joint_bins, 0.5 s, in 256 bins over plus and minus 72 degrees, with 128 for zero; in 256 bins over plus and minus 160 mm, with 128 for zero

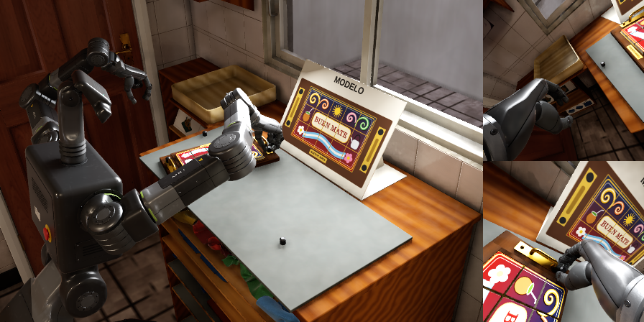R joints 119 12 -103 73 -106 75 -104, 656 -27 926, 1 0 -100, 98 -20 1, 5, tips 16 36 123, 24 54 124, 6 58 124, -10 43 56, -22 42 51. L joints 133 84 -81 120 89 -95 40, 408 383 1033, 0 0 -100, -100 -9 0, 29, tips 15 -25 124, 23 -68 125, 7 -69 125, -10 -40 66, -22 -39 59. Torso joints 163. Base. Camera -168 -1196 1811, 44 71 -54, 83 -56 -7

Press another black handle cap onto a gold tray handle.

129 128 129 128 129 129 127 0 128 128 128 128 128 128 128 127 128 128 128 128 128 128 128 128 128 128 128 128 128 128 78 128 128 128 128 128 128 128 128 128 128 128 128 128 128 128 128 128 128 128
